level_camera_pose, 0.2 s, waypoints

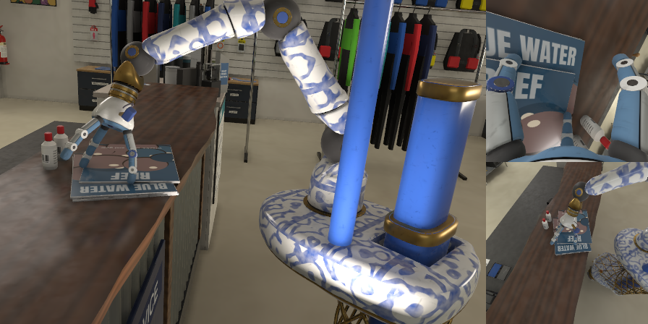R -291 320 884, -26 86 -44, -96 -27 5, 142, tips 0 -82 147, 71 41 147, -71 42 147. Camera 366, 2 31 95, 100 -8 0
R427580471474586456404473505142t500500500i500500500m500500500

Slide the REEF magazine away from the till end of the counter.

R432581494479587455403475496142m498498500
